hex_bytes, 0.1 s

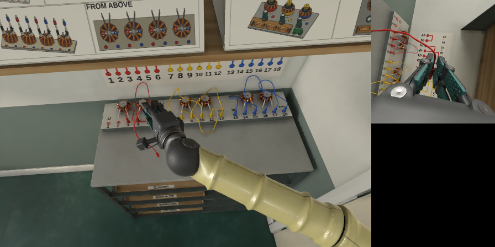R -119 537 404, -45 31 84, 6 -93 37, 11. Base. Camera 965, -2 84 54, 100 3 0

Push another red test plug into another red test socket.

82E7308367F2792918F05800800800
